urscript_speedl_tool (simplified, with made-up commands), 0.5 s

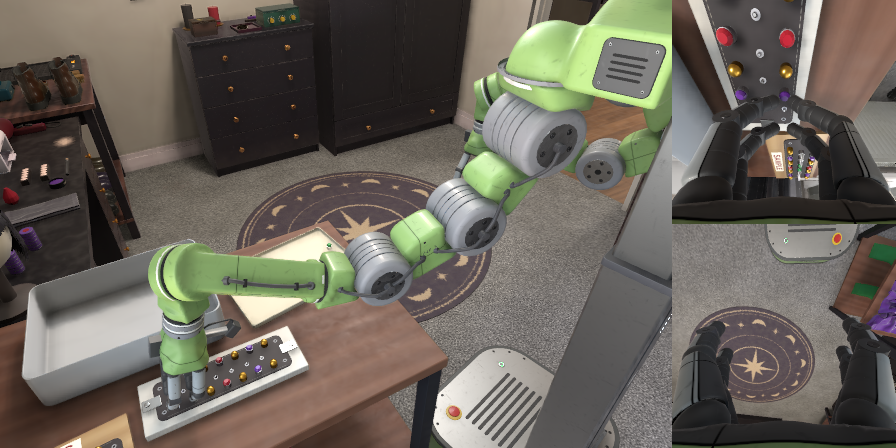R 370 643 1070, 0 100 0, -76 0 -65, 126, tips 18 -74 147, 18 74 147, -18 74 147, -18 -74 147. L -286 653 427, -23 97 -12, 45 0 -89, 8, tips 18 11 147, 18 -13 147, -18 -12 146, -18 12 147. Base. Camera 705, -2 59 81, 100 4 0

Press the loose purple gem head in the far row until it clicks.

right: speedl(in_tool([0.000, 0.000, 0.000, 0.00, 0.00, 0.00]), a=5)
right: rq_move(0)
right: set_thumb([0.000, 0.000, 0.000])
right: set_index([0.000, 0.000, 0.000])
right: set_middle([0.000, 0.000, 0.000])
right: set_ring([0.000, 0.000, 0.000])
left: speedl(in_tool([0.007, 0.001, 0.024, 0.00, 0.00, 0.00]), a=5)
left: rq_move(254)
left: set_thumb([0.000, -0.011, -0.001])
left: set_index([0.000, 0.012, 0.000])
left: set_middle([0.000, 0.011, 0.000])
left: set_ring([0.000, -0.011, 0.000])
set_base([0.000, 0.000, 0.000])
